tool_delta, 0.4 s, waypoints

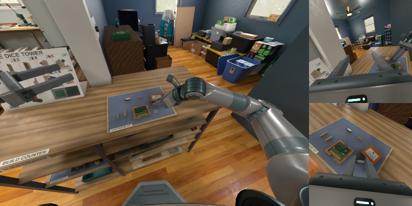R 16 432 426, -53 73 44, 63 0 77, 35. L -362 205 370, 56 7 82, 81 12 -57, 88. Camera 471, 0 72 70, 100 0 0

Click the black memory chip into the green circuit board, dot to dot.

R530443511475500527490 L500500500
